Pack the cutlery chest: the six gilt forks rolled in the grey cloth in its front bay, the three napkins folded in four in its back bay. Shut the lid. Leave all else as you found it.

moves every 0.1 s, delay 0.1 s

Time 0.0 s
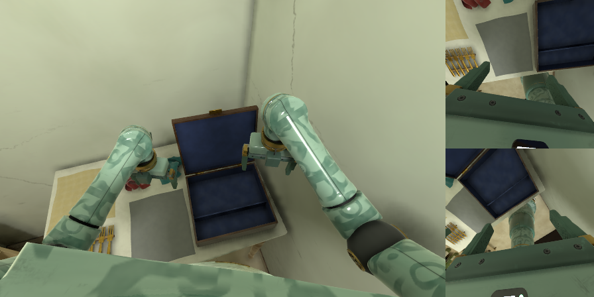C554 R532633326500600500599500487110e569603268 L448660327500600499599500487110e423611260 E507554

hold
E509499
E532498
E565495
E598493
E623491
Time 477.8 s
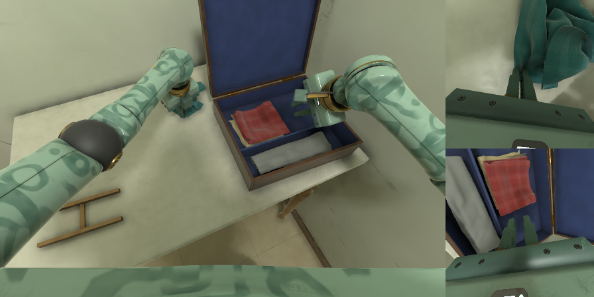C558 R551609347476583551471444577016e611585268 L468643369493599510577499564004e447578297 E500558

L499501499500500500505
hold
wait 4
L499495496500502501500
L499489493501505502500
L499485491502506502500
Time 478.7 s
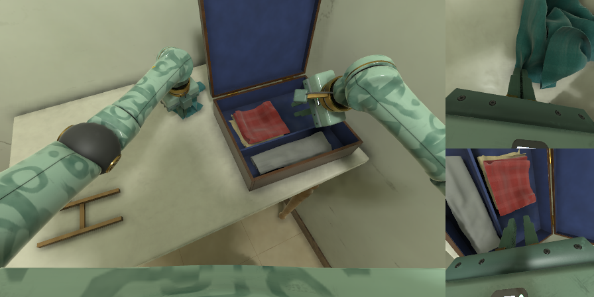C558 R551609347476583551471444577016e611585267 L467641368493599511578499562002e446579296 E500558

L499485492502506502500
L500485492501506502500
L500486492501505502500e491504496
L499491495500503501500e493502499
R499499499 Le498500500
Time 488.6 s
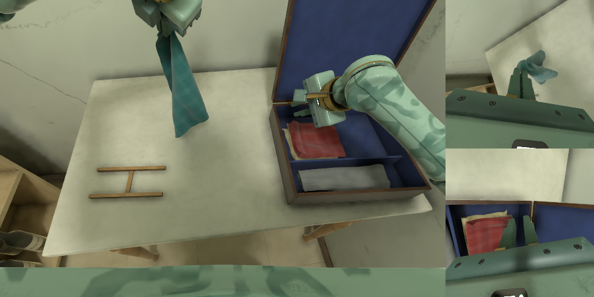C558 R551609347476583551470444577016e611585268 L474559351479582553578547459002e418531304 E500558

B500500519
hold
hold
hold
hold
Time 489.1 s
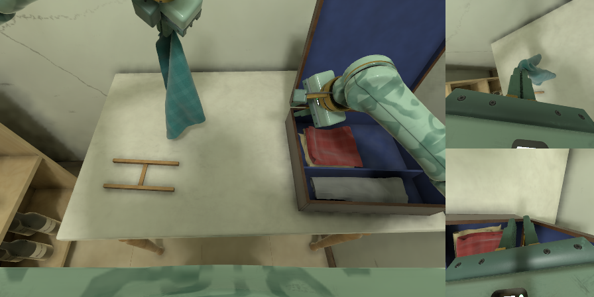C558 R551609347476583551471444577016e611585268 L474559351479582553578547459002e418531304 E500558

hold
hold
hold
hold
hold
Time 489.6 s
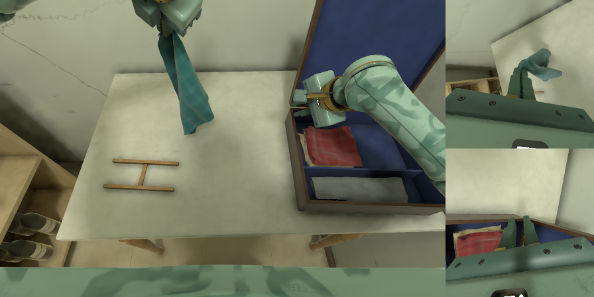C558 R551609347476583551471444577016e611585268 L474559351478582553578547459002e418530305 E500558

hold
hold
hold
hold
hold
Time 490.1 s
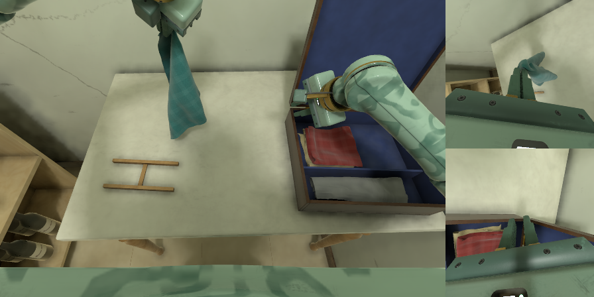C558 R551609347476583551471444577016e611585268 L474559351478582553578547459002e418531304 E500558

hold
hold
hold
hold
hold
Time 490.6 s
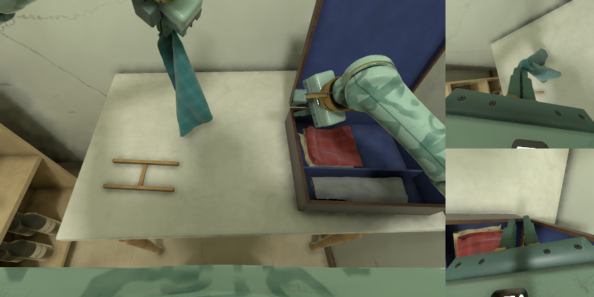C558 R551609347476583551471444577016e611585268 L474559351478582553578547459002e418531304 E500558

hold
hold
hold
hold
hold
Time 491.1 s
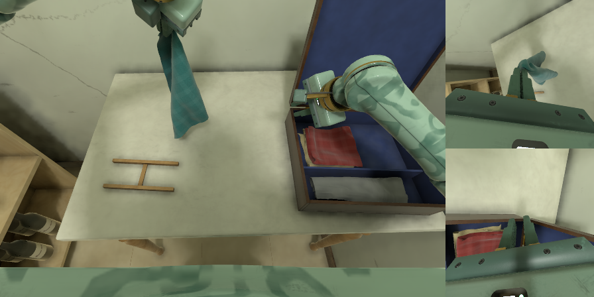C558 R551609347476583551471444577016e611585268 L474559351478582553578547459002e418531304 E500558

hold
hold
hold
hold
hold
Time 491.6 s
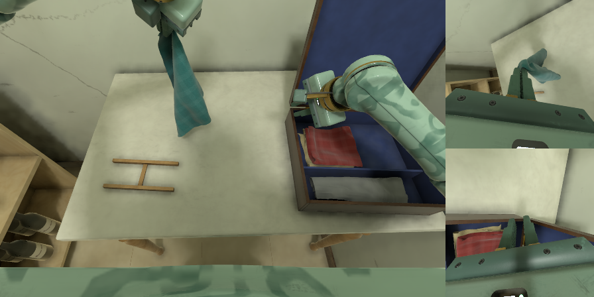C558 R551609347476583551471444577016e611585268 L474559351478582553578547459002e418531304 E500558

hold
hold
hold
hold
hold
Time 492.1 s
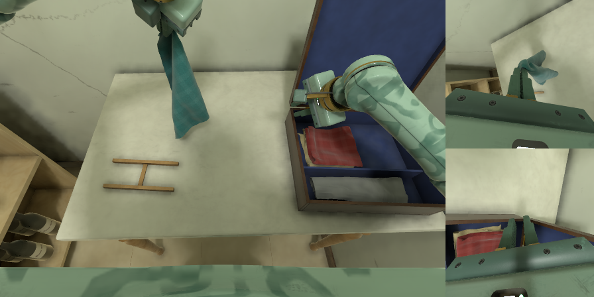C558 R551609347476583551471444577016e611585268 L474559351478582553578547459002e418531304 E500558

hold
hold
hold
hold
hold
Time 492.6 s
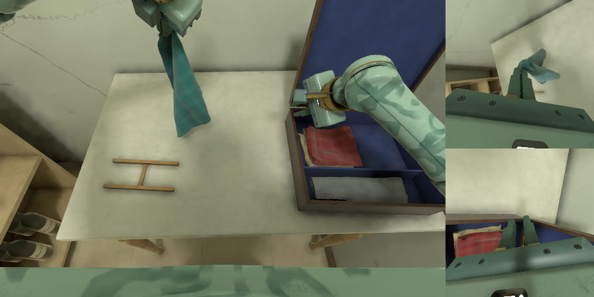C558 R551609347476583551471444577016e611585268 L474559351478582553578547459002e418531304 E500558

hold
hold
hold
hold
hold
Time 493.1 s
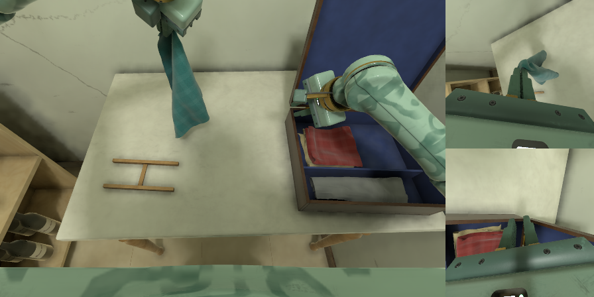C558 R551609347476583551471444577016e611585268 L474559351478582553578547459002e418531304 E500558

hold
hold
hold
hold
hold
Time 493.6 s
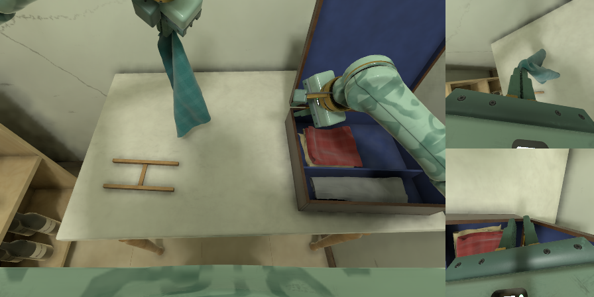C558 R551609347476583551471444577016e611585268 L474559351478582553578547459002e418531304 E500558

hold
hold
hold
hold
R489500502496502505524
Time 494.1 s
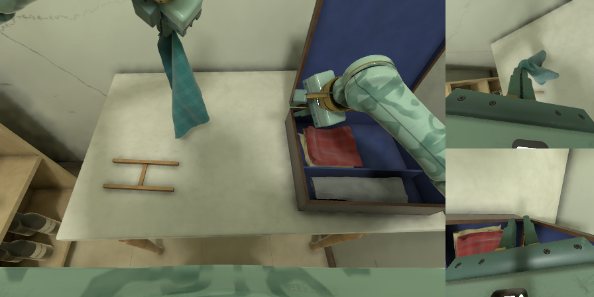C558 R551609347476583551471444577016e611585268 L474559351478582553578547459002e418531304 E500558

R479501504491503509500
R474502505489504511500
R474502504490504511500
R475502504490504511500
R475501504490504511500
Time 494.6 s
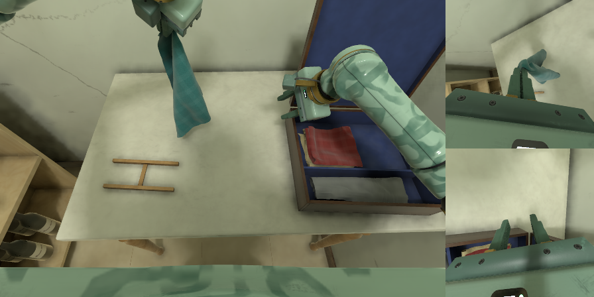C558 R541610349465585540483452586040e604586274 L474559351478582553578547459002e418530304 E500558

R475501505490503511500
R475501505490503511500
R475500504490504511500
R475500504489504511500
R475501505489504512500
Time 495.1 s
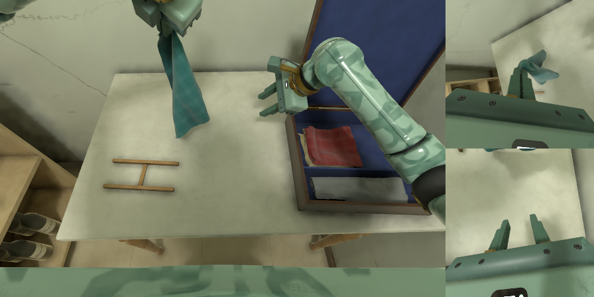C558 R527611352450583527497468595040e595587280 L474559351478582553578547459002e418530304 E500558

R475500505490504512500
R475500505490504511500e479504506
R477500504491504510500
R485500502495502506500
R495499501498501502500
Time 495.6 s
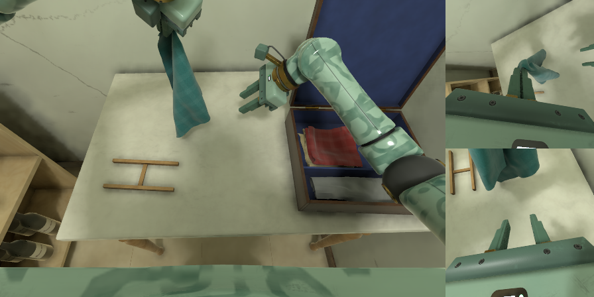C558 R514612355435575515509488599040e585588285 L474559351478582553578547459002e418530304 E500558

hold
hold
hold
L500499499499505502500
L500499499499511505500
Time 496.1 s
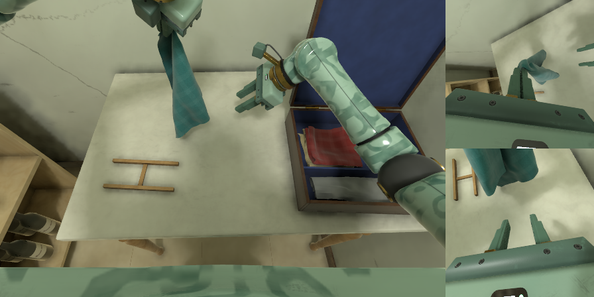C558 R513612355434574514510490599040e583588285 L474559351479582553577547458002e418531304 E500558

L500499499499513506500
L501499498498513506500
L501499498498513506500
L501500498499513506500
L501500499499513506500
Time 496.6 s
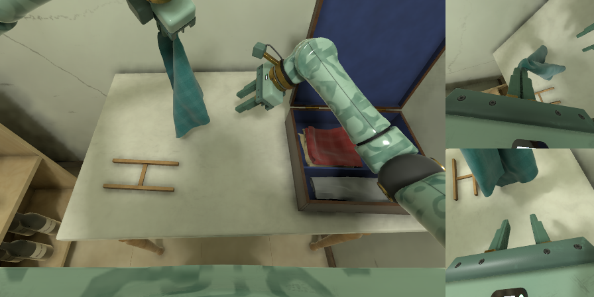C558 R513612355434574514510490599040e583588285 L474559350483582555559553440002e416534304 E500558

L500499499498513506500
L500499499498513506500e497502499
L500499498499513506500
L501499498499512506500
L501499498498512505500
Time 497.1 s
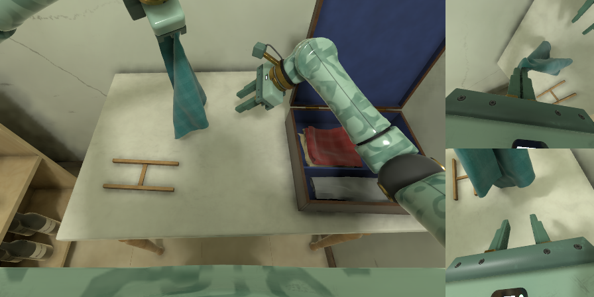C558 R513612355434574514510490599040e584588285 L474559350488581557536557426002e415537304 E500558

L501499498498513505500
L500499498498513506500
L500499499498513506500
L501500499498513506500
L501500498499513506500
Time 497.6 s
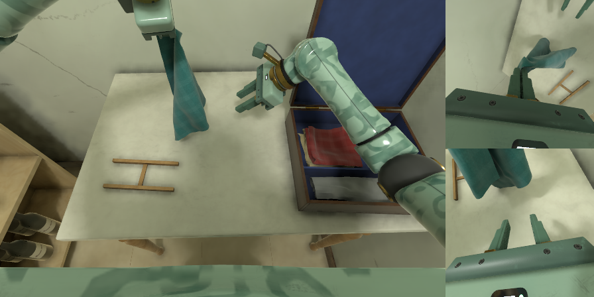C558 R513611355434574514510490599040e584588285 L475558349493583556511556418002e414540303 E500558

L501499498499513506500
L500499498498513506500
L500499498498513506500
L500500498499513506500e501509499
L501500498499513505500
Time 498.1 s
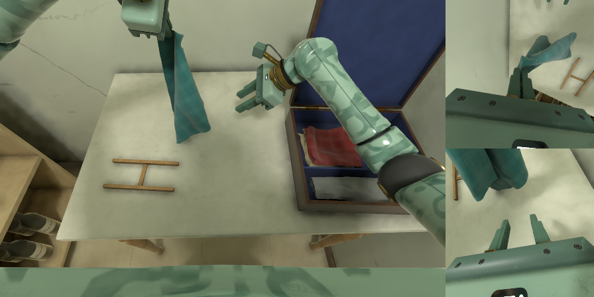C558 R513612355434574514510490599040e584588285 L475558349497584555485554417002e413543303 E500558

L501500498498513506500
L500499498498512506500
hold
L500500499500502501500
hold
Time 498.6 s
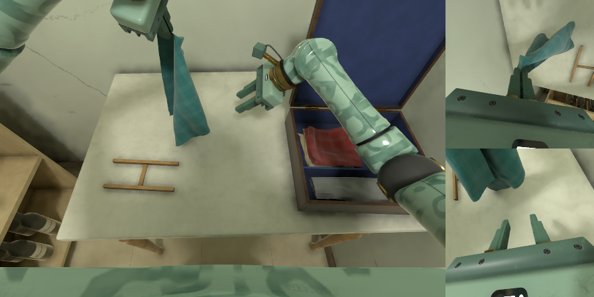C558 R513612355434574514510490599040e583588285 L475559348501585553465550420002e413546303 E500558

hold
hold
hold
hold
hold
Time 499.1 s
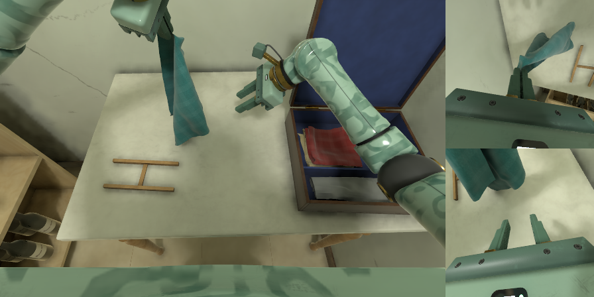C558 R513612355434574514510490599040e583588285 L475559348501585553465550421002e413546303 E500558

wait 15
R500500499500500500540
R500500499500500500540
R500499500500500500540
R500499500500500500515
hold
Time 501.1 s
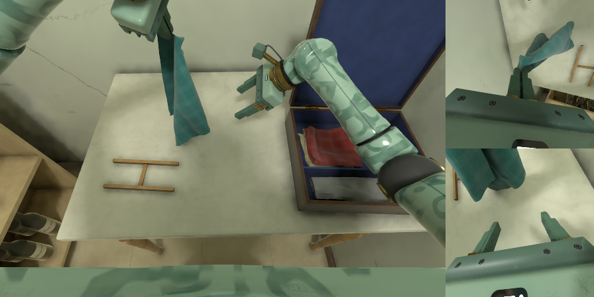C558 R513612355434574514510490599080e583588285 L475559348501585553465550421002e413546303 E500558

hold
hold
hold
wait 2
R514494494502501497496 L509497499500498498500
R529488490503502494500 L517495498500495497500
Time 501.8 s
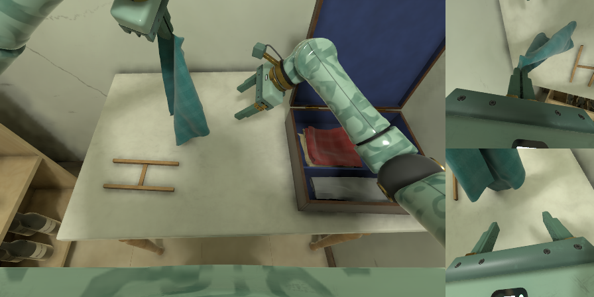C558 R513612355434574514510490599085e583588285 L475559348501585553465550421002e413546303 E500558

R536486488503502492496 L522495498500494497500
R535487488502501492500 L522496498500494496500
R532488489502501492496 L521496498500495496500
R531489489502501492500 L521496498500495496500
R531491490502502492496 L522497498500494496500
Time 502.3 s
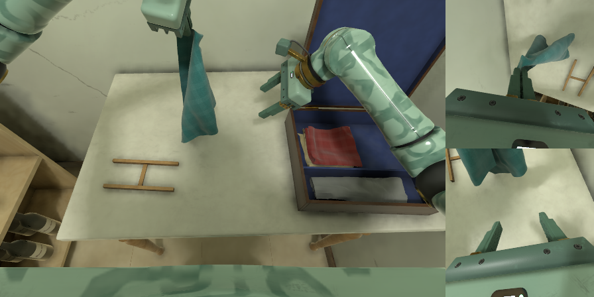C558 R530605350445581521512483598073e598584281 L486557347501585553477551417002e421540306 E500558

R530492491502502492500e520493491 L523497497501494496500
R528494492503501492496 L523498498501494496500
R526497493502501492500 L523498498500495496500
R525499494501501493496 L525498497500496496500
R524500494500500495500 L527499497500498496500
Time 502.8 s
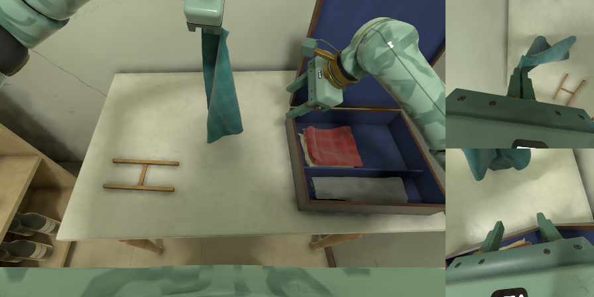C558 R546602345458587526512477597065e609579276 L498555347501585553489553416002e432536308 E500558

R524500494500500495496 L529500497500499496500e523504501
R525501494500500495500 L531500497500499495500e527504501
R525501494500500495496 L532500496500499495500e527502500
R524501494500500495500 L533499496500498495500e528501499
R522500495500500495496 L532499496501498496500e527502497
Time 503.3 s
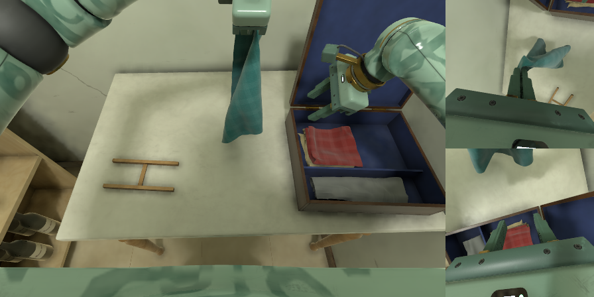C558 R559602342467591527510475596053e617575271 L514556345505585552496553415002e445536308 E500558

R520501496500500495500 L529499497501499496500
R518501497500500495496 L525499497500499495500
R515501497499500495500 L522500497500499495500
R511500497500500495496 L517501498500499496500
R507500498500500495500 L512501499500499496500
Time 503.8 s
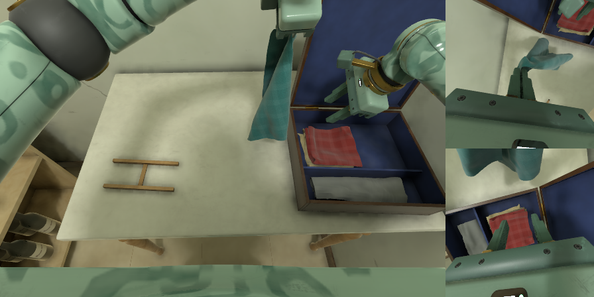C558 R569603340476593526507475597045e621572267 L529556344510584553503553415002e457537307 E500558

R504500499500500497496 L507500499500499497500
L503501499
R500499499500500500496 L502502499
R500499499 L502503499
R501499500500500500496 L501503500
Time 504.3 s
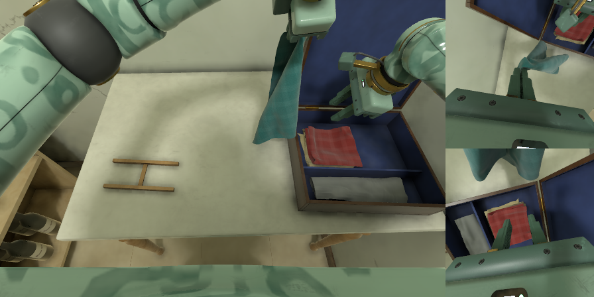C558 R572603340480594526506474596033e622571267 L533557344513584553507552415002e460538306 E500558

L501504500
R500500499500500500497 L500504499
L500504499
hold
hold
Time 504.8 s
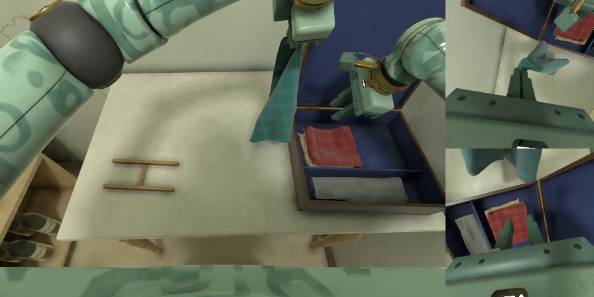C558 R572603339480594526506474596026e622571267 L534559344513584553506552415002e460539306 E500558

hold
hold
hold
hold
L491503500499500501500
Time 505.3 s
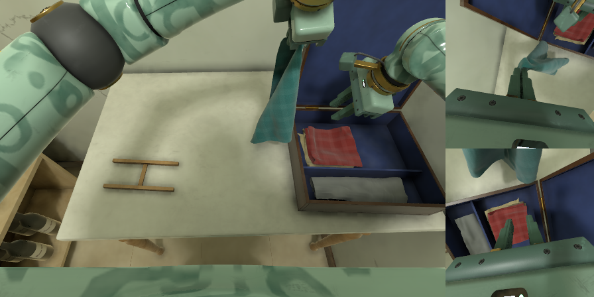C558 R572603339480594526506474596026e622571267 L534559344513584553506552415002e460539306 E500558

R499499500 L483506500498500502500
R498499500 L479508500498500502500
R498499500 L479509499498500502500
R498500500 L480510499497500502500
R497500499 L480510500497500502500e483508502
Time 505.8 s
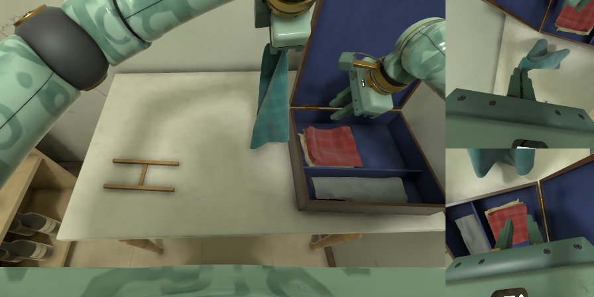C558 R572603340480594526506475596026e622571267 L526563344511586551505550414002e453541307 E500558

R497499499 L479511500498500502500e483510501
R497499500 L479512500497500502500
R496499500499500499500 L480512500496500502500
R496500500 L480515500496500502500
R496500500499500498500 L480516500496500502500
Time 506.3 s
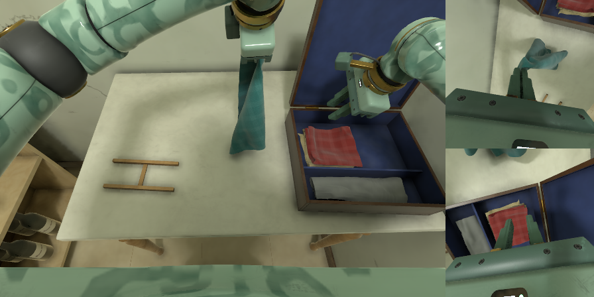C558 R570603340480595526506475597026e621571269 L515569344508589546503546411002e444545308 E500558

R495501500498500498500 L480517499496500501500
R494500501 L480518499495500501500
R493500501499499499500 L480519500495500502500
R493501501498499499500 L480520500496500502500e486515496
R492501502498500498500 L480521500496500502500e486517495
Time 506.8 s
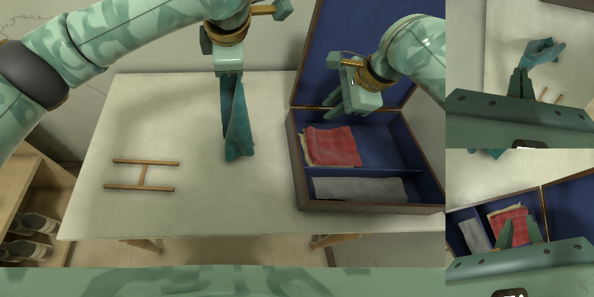C558 R567603340482596523505477597026e619571272 L504579344506592538502538408002e435551307 E500558

R492501502 L480521500496500502500
R491502502499500499500 L480521500496500502500
R491502502498499499500 L481521500496500502500
R490502502498499499500 L480521500495501502500
R490502502498500499500 L481520500495500502500
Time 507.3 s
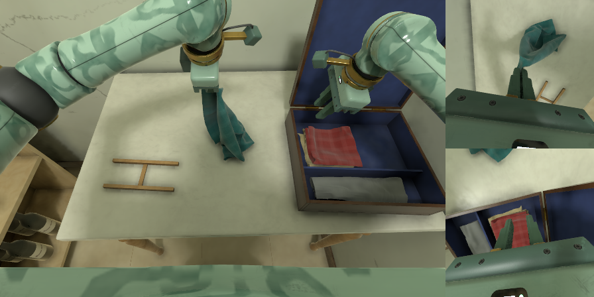C558 R563605341485597520504481598026e615572276 L494590344502595531500531405002e427559304 E500558

R490502501499500498500 L482519500496500501500
R490502501499500498500 L482519499496500501500
R489503501498500498500 L481519499497500500500
R488504502497500499500 L481519500497500500500
R487505502498500499500e487505509 L482518500497500500500e490514491
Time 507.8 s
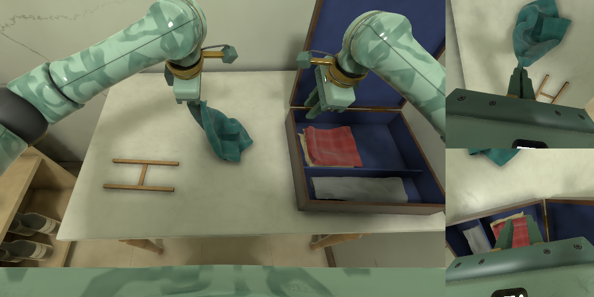C558 R557606342488598517503484599026e610572281 L483601344501597524499524403002e420565300 E500558

R486506502498499498500 L483518500497500500500
R485506502498500498500 L483519500497500500500
R484506502498500499500 L483519500496500500500
R483508502498500498500 L482518500496500500500
R482509502498500498500 L483518500497500500500
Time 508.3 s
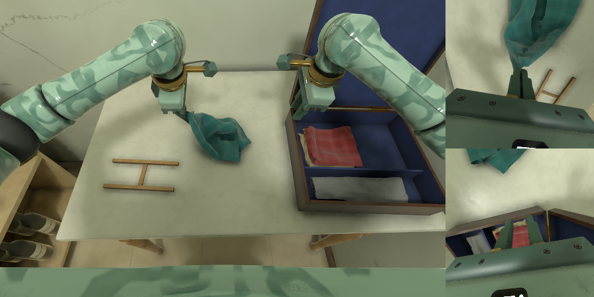C558 R549609344490599512502488599026e603573286 L474612344501598518499518402002e415571295 E500558

R482509502498499499500 L483518499497500501500
R482509502498500499500 L483518499497500501500
R481510502498500498500 L484518500497500500500
R479511502498500498500 L484518500497500500500
R480510502498500499500 L484517500497500500500
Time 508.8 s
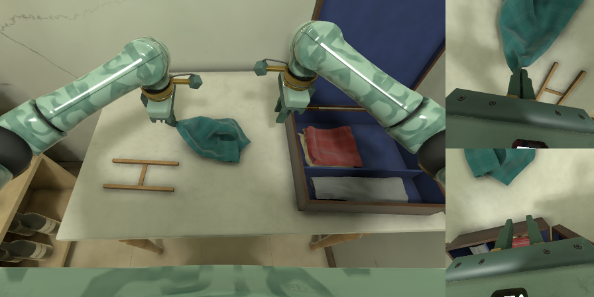C558 R539615345494599508502492600026e593575291 L465622344500599511499511401002e410575291 E500558

R488505502 L490510500
R496501500500499500500 L497503499
hold
R501499499500500500500
hold
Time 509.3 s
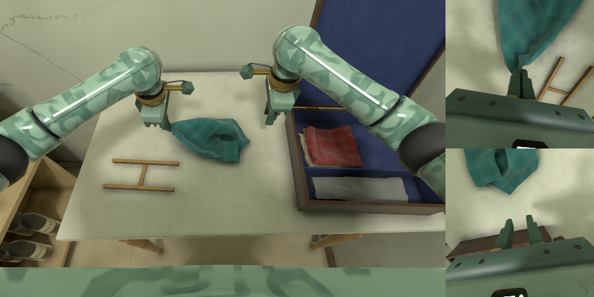C558 R534618346495600506501494600026e588575293 L460627344500600509499509400002e409577289 E500558

R498501499
R488506497499500499500
R478512494
R473515492499500498500
R473515491498500498500e475509501
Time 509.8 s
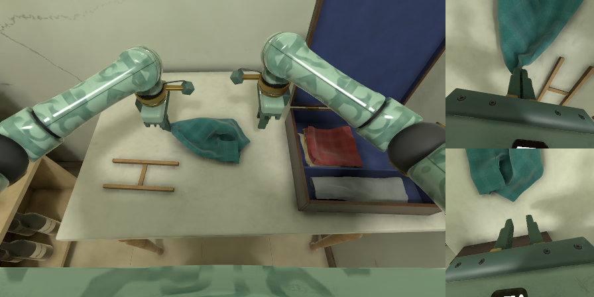C558 R528621344496600504501496600026e584576294 L460627344500600509499509400002e409577289 E500558

R472515491498500498500
R472515492
R472515492499500499500
R475514493499500498500
R485508495499500499500
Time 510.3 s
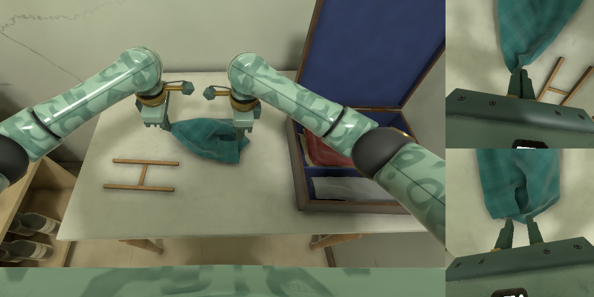C558 R513630340499600501501499600026e570580294 L460627344500600509499509400002e409577289 E500558

R495503498
R500500499
hold
R500499500499500500503
R498502502494502501500
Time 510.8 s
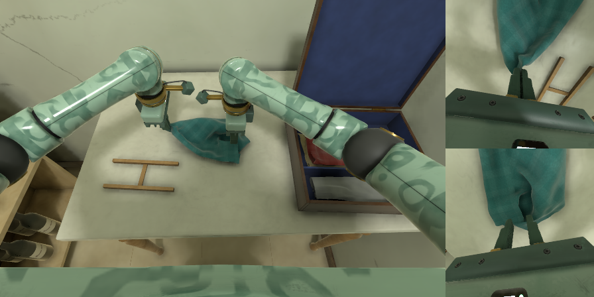C558 R510632339500600500501500600026e567581294 L460627344500600509499509400002e409577289 E500558

R496504504489504502500
R495504504487506502500
R496503503486506502500
R497504500486506502500
R497504499488505502500
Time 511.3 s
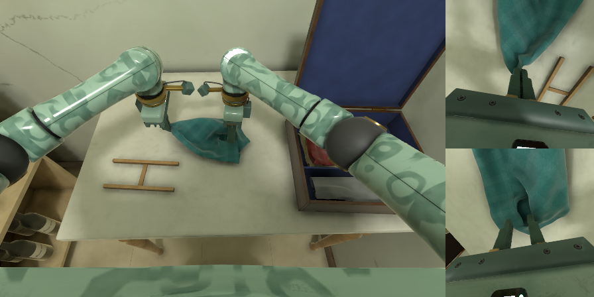C558 R508634341496597478509522597029e558577297 L460627344500600509499509400002e409577289 E500558

R498506498493503501500
R499507498
R500508497
R499508497
R500507498500500500500
